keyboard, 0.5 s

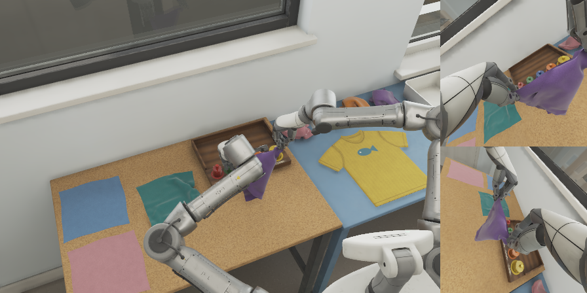R 206 1055 992, 0 100 0, -96 0 28, 0, tips 18 48 134, 25 56 136, 8 49 134, -11 51 132. L 32 1084 926, 8 100 3, 37 0 -93, 0, tips 18 -49 134, 27 -57 137, 5 -45 132, -11 -51 131. Base. Camera 1338, -1 73 68, 100 2 0

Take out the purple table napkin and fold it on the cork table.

R> f7 w9 e20 L> a3 r16 w4 k1 j4
